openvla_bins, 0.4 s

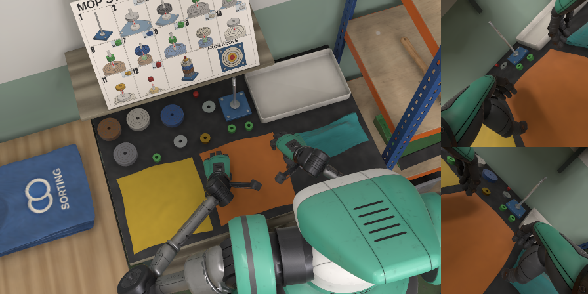R 190 29 1779, -2 33 95, -51 -82 27, 60, tips 15 9 125, 21 84 125, 4 84 125, -12 84 121, -28 87 109. L 11 83 1764, 4 32 95, 7 95 -32, 60, tips 15 -9 124, 21 -84 125, 4 -84 125, -13 -85 122, -28 -87 110. Base. Camera 1709, -4 -41 -91

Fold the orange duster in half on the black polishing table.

115 145 130 129 127 125 159 128 128 128 128 128 128 128 128 128 128 128 128 128 128 128 116 145 130 130 127 126 159 128 128 128 128 128 128 128 128 128 128 128 128 128 128 128 128 128 128
